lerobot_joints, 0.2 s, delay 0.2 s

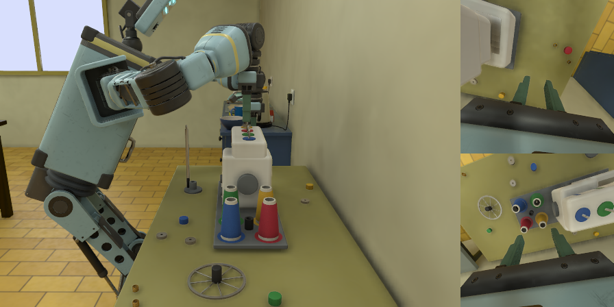R joints 130 75 -80 114 -77 110 -122, 405 -402 344, 0 0 -100, 29 96 0, 56. L joints 119 11 -96 73 -85 86 -131, 566 33 201, 0 0 -100, 22 98 0, 30. Torso joints 415. Base. Camera 106 -1376 517, 24 93 -27, 97 -25 0
{"right_j1.pos": 130.0, "right_j2.pos": 75.5, "right_j3.pos": -80.0, "right_j4.pos": 113.6, "right_j5.pos": -76.8, "right_j6.pos": 110.2, "right_j7.pos": -122.2, "right_grip.pos": 50, "left_j1.pos": 119.5, "left_j2.pos": 11.5, "left_j3.pos": -95.5, "left_j4.pos": 73.3, "left_j5.pos": -85.2, "left_j6.pos": 86.4, "left_j7.pos": -131.0, "left_grip.pos": 27, "t1.pos": 414.9, "forward.pos": 0.0, "left.pos": 0.0, "turn_left.pos": 0.0}

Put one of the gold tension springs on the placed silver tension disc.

{"right_j1.pos": 130.0, "right_j2.pos": 75.4, "right_j3.pos": -80.0, "right_j4.pos": 113.6, "right_j5.pos": -76.8, "right_j6.pos": 110.2, "right_j7.pos": -122.2, "right_grip.pos": 50, "left_j1.pos": 114.3, "left_j2.pos": 21.8, "left_j3.pos": -98.4, "left_j4.pos": 79.5, "left_j5.pos": -89.8, "left_j6.pos": 80.9, "left_j7.pos": -133.2, "left_grip.pos": 27, "t1.pos": 415.0, "forward.pos": 0.0, "left.pos": -0.1, "turn_left.pos": 0.0}
